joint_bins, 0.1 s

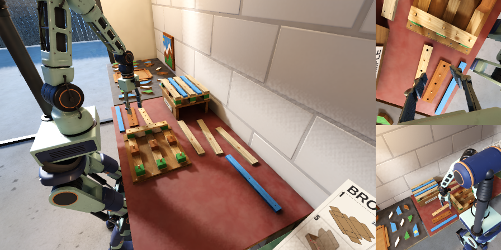R joints -32 12 5 137 -2 32 90, 288 186 110, 0 -1 -100, -79 -61 1, 72. Torso joints 352. Base. Camera 222 -754 630, 31 75 -59, 92 -39 -1

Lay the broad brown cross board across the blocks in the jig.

121 130 127 125 128 129 147 132 128 128 128 128
